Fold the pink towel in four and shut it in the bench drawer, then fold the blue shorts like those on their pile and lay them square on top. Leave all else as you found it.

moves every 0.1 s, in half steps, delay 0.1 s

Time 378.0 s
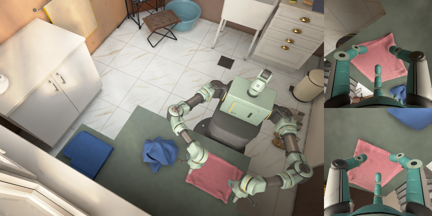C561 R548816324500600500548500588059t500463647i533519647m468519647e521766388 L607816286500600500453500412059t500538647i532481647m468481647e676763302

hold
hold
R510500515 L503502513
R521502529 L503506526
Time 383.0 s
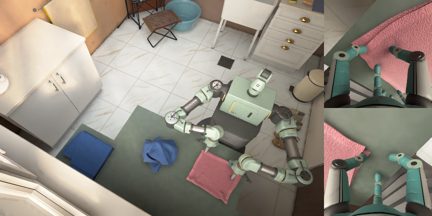C561 R582845364499600499548501588059t500463647i532519647m468519647e518792390 L620844319499600500442499419059t500538646i533482647m469481646e688784300

L506504498m503500499
hold
R501504502502500499500 Lm502500500
R501496502t500498501 L504500499499498498500
R501484502 L504496499499496498500m501500500
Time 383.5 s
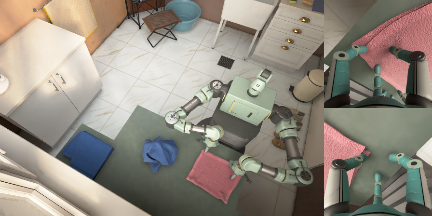C561 R582845364500600499548501588059t500463647i532519647m468519647e518792390 L621844319500600500441500419059t500538646i533482647m470481646e688784300

R500470500 L506490501500492500500m500501500
R500458497 L506484501500490500500t500500501i504498500
R499454496t500501500 L504478502500488500500i502498500
R498456491t500501499 L504474502500488500500i500498500m500501500
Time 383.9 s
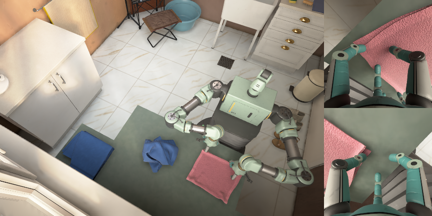C561 R582840364500600500548500588060t500461647i532519647m468519647e518788390 L621842319500600500445500416061t500538647i537480647m469481646e689783300

R495460484 L501474502500488500500i497500500m499500501
R491464474 L501476502500486500500i496501499m498500500
R487466462 L501478502500486500500i496502499m499500500
R484468449 L504480502500484500500
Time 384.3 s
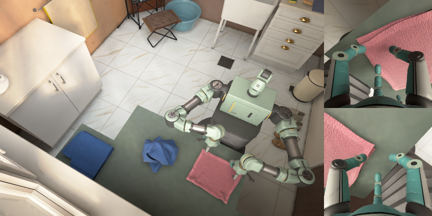C561 R581834360500600500548500588059t500462647i532519647m468519647e518784389 L621838319500600500451500413060t500538647i533480646m468481647e689781300

R480468437 L504480502500484500500t500499499
R479470427 L504482502500484500500
R477472421 L504482502500484500500i499501500m501500500
R479476417 L507482502500482500500
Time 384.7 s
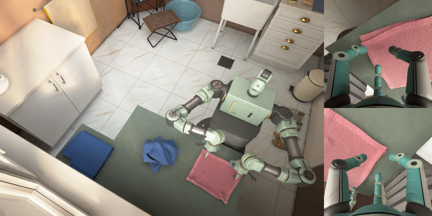C561 R578830350500600500548500588059t500462647i532519647m468519647e519780388 L622836319500600500458500409059t500537646i532481646m468481646e689780300

R482478417 L508482501500482500500t500499500i498501500m502501500
R484482420 L508484501500482500500t500494499i493504498m508505498
R490486424 L508484501500482500500t500499500i498501500m502502500
R493488428 L508484501500482500500i501500501m499500501
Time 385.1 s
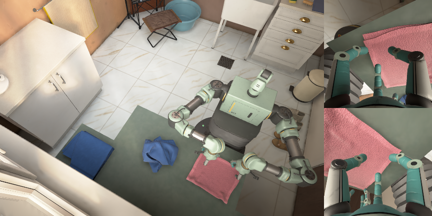C561 R574826335500600500548500588059t500462647i532519647m468519647e524775383 L623833319500600500469500405049t500533646i528484645m473484646e690779300

R499490429 L510484500500482500500t500502501m497498501
R505490429 L510486500500482500500
R510490430 L513486500500482500500i500499500
R515490429 L513488500500482500500t500499500i499500500
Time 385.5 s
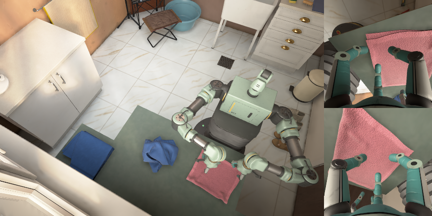C561 R575825324500600500548500588059t500462647i532519647m468519647e530773377 L625831319500600501478501402054t500535647i530483647m470483647e692778300

R517492429 L513488500500482500500
R519494431 L511490501500484500500
R521494434 L511490501500484500500t500499500m501501500
R522494436 L513492500500484500500
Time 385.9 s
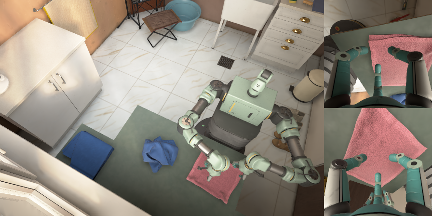C561 R577825313500600500547500588059t500462647i532519647m468519647e536771371 L626830318500600501487501401053t500535647i530483647m470483647e693778300

R525494439 L513494500499486498500
R526494440 L513494500499486498500
R527496445 L510494500500488500500i499501500
R525496449 L510494500500488500500
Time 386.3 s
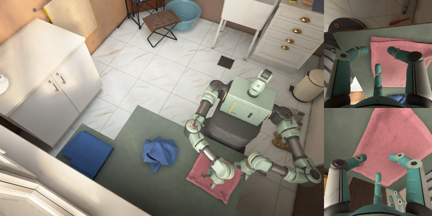C561 R581824303500600500547500588059t500462647i532519647m468519647e545770365 L628829318500600500495500400052t500534647i530483647m471483647e695778300

R523498455 L510496500500488500500
R523496461 L508498501500490500500
R517496471 L507498502498492501500
R512496483
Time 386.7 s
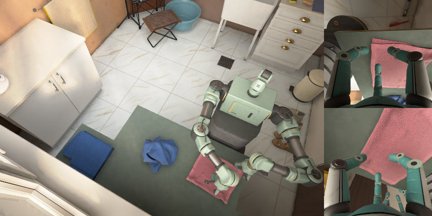C561 R585824295500600500548500588059t500462647i532519647m468519647e555770360 L630829318500600500501500400051t500534647i529483647m471483647e697778300

L501496502
hold
hold
hold
hold
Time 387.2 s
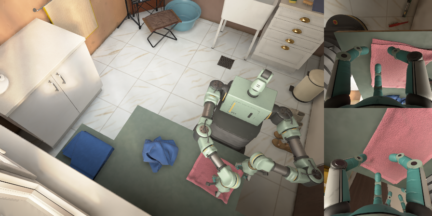C561 R586824293500600500548500588059t500462647i532519647m468519647e559769358 L630829317500600500503500400051t500534647i529483647m471483647e698779300

hold
R498498504 L498498504
hold
R497498505
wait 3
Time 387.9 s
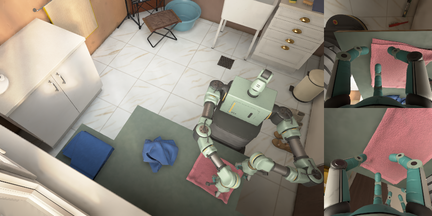C561 R586824293500600500548500588059t500462647i532519647m468519647e559769359 L630829317500600500503500400051t500534647i529483647m471483647e698779300

R507502497 L498502501
R517506489 L497506500500502500500
R525512480 L496514498501504502500
R528516475 L496518495501506502500
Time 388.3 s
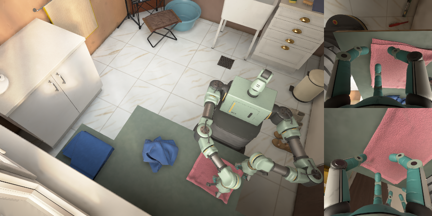C561 R587825292500600500547500588059t500462647i532519647m468519647e560770358 L630830317500600500502500400051t500534647i529483647m471483647e698779300

R530522473 L495522494503508503500
R530526473 L495524494501508504500
R528530477 L493524495501510504500
R526532479 L493526495501508504500
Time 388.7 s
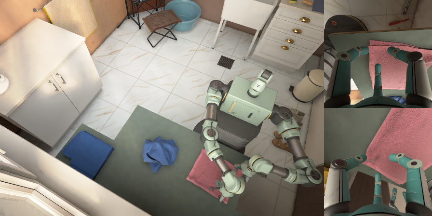C561 R593829287500600500548500588059t500462647i532519647m468519647e571773354 L629834316498600501497501400051t500534647i529483647m471483647e699782300

R522536482 L492526493501508504500
R517536486 L494526492501508504500
R512538490 L495524494501508504500
R509538495 L496522495503508503500
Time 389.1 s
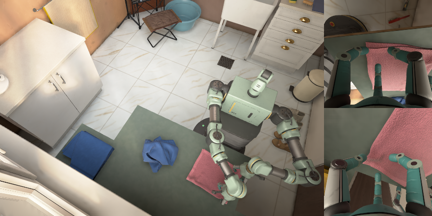C561 R596835283500600500548500588059t500462647i532519647m468519647e579777352 L628839314495600502493502400051t500534647i529483647m471483647e699786301

R506536498 L495518497501508502500
R503530500 L495516497501506502500
R503524503 L496512498
R499514506 L498510501
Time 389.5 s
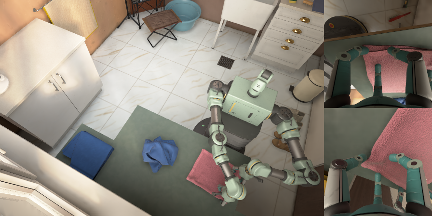C561 R597841282500600500548500588059t500462647i532519647m468519647e583781352 L627842313494600504489503401051t500534647i529483647m471483647e700788301

R501510507 L500508503
R499508506 L500508503
R499510506 L500508503
R499508506 L500508503
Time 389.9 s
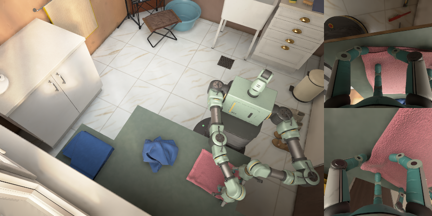C561 R597843282500600500548500588059t500462647i533519647m468519647e583782352 L627844313494600504489503401051t500534647i529484647m471483647e700789301

hold
hold
Rm499500500 Lt500499500
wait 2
Rt500505500i496498500m504498500 Lt500495500i496502500m504502500
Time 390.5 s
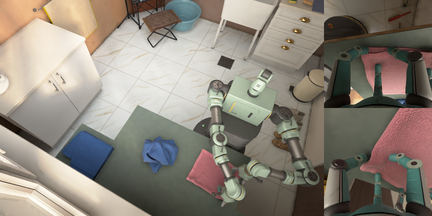C561 R597844282500600500548500588059t500462647i532519646m468519646e584782352 L627844313494600503489503401051t500534646i529484646m471484647e700789301

hold
Rt500505500 Lm504502500
Rt500505500i496498500m504498500 Lt500494500i495503500m505503500
Rt500505500i495498500m505498500
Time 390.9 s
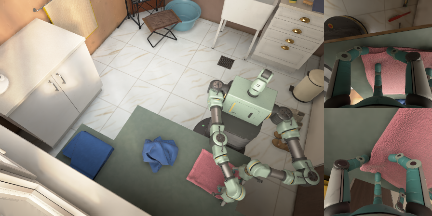C561 R597844282500600500548500588054t500467647i531518647m469518647e584782352 L627844313494600503489503401048t500531647i528484647m473484647e700789301

Rt500505500 Lt500499500i499500500m505503500
Rt500505500i495497500m505497500 Lm506503499
Rt500505500i495497500m505497500 Lm506503499
Rt500505500i495497499m506497499 Lm506503499
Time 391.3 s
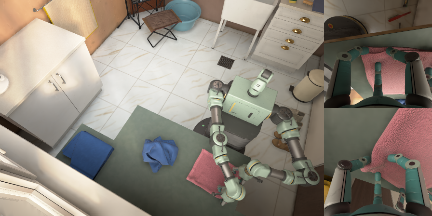C561 R597844282500600500548500588047t500474647i529517647m470517647e584782352 L627844313494600503489503401044t500530647i528484647m477487647e700789301

Rt500505500i494497499m502499499
Rt500505500i494497499 Lm505503500
Rt500505500 Lm505503500
Rt500505500i495497500 Lm506503500
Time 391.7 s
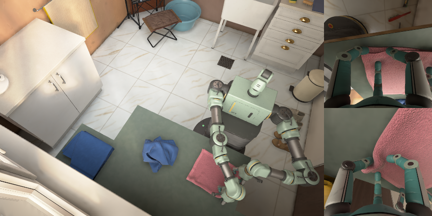C561 R597844282500600500548500588041t500480647i527515647m470517647e584782352 L627844313494600503489503401042t500530647i528484647m479488648e700789301

Rt500505500i495497500m501500500 Lt500494498i493504498m509505496
Rt500505500i495497500 Lt500482493i478512491m522513487
Rt500505500i498499499m501500500 Lt500472487i466519481m533519476
Rt500505500 Lt500472486i468518479m531518475
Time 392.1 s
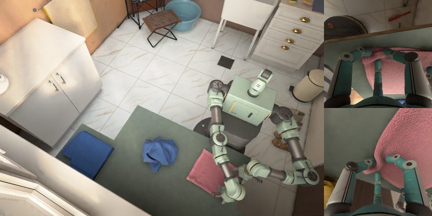C561 R597844282500600500548500588036t500487647i526515648m470518647e584782352 L627844313494600503489503401009t500517642i512494640m494498640e700789301

Rt500505500 Li478512485m523512482
R499502506t500505500 L501498504t500481490m523511483
Rt500505500i499499500 Lt500481490
Rt500505500 Lt500480489i478511485m524511482
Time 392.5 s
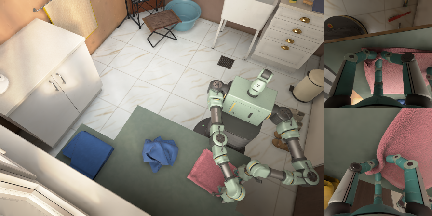C561 R597844282500600500547500588033t500492647i526515647m470519647e583782352 L627845313494600503489503401006t500515643i511495641m495499640e700789301

Rt500506500 Lt500479488m524512481
Rt500506500 Li477511484
Rt500506497i491495497m508494498 Lm525512480
Rt500516489i476486489m523485490 Lt500478488
